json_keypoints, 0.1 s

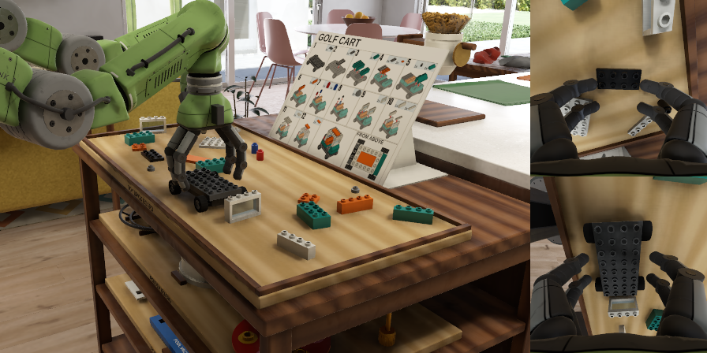R 415 -78 62, 0 0 -100, 100 3 0, 85, tips 18 -49 147, 18 52 147, -18 52 147, -18 -52 146. L 579 310 35, 0 0 -100, 44 90 0, 55, tips 18 35 136, 18 -36 135, -18 -36 135, -18 36 135. Base. Camera -14 -950 404, 50 80 -34, 85 -53 1
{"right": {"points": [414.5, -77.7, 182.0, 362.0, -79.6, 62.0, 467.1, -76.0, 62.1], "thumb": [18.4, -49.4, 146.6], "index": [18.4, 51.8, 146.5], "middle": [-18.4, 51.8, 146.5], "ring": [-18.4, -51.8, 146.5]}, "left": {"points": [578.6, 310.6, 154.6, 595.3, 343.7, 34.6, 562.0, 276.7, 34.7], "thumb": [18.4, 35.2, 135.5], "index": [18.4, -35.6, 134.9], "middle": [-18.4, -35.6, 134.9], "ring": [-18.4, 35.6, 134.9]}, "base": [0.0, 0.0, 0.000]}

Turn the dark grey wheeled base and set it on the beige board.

{"right": {"points": [414.9, -77.9, 174.0, 370.8, -79.4, 53.9, 459.4, -76.5, 54.1], "thumb": [18.4, -42.9, 146.5], "index": [18.4, 39.8, 146.5], "middle": [-18.4, 39.8, 146.5], "ring": [-18.4, -39.8, 146.5]}, "left": {"points": [578.8, 309.9, 149.2, 595.6, 343.0, 29.1, 562.2, 275.9, 29.3], "thumb": [18.4, 35.5, 135.3], "index": [18.4, -35.9, 135.0], "middle": [-18.4, -35.9, 134.9], "ring": [-18.4, 35.9, 134.9]}, "base": [-0.2, 0.1, 0.000]}
